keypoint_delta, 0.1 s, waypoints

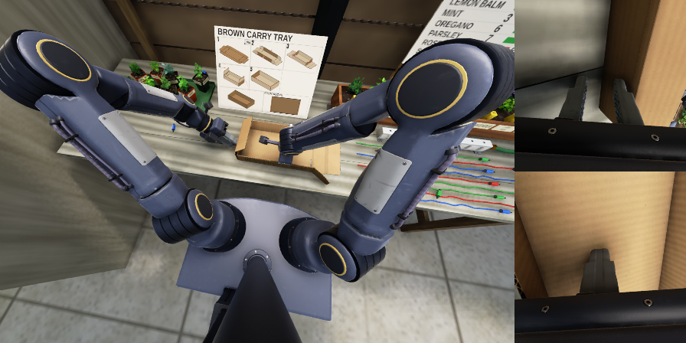R 116 627 353, 7 93 36, 17 -37 91, 0. L -103 609 388, 65 75 -12, 74 -66 -13, 29. Base. Camera 642, 0 92 39, 100 0 0

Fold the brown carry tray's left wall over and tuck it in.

R500513502497501497498502497 L514480494506490499502499500 B500500500
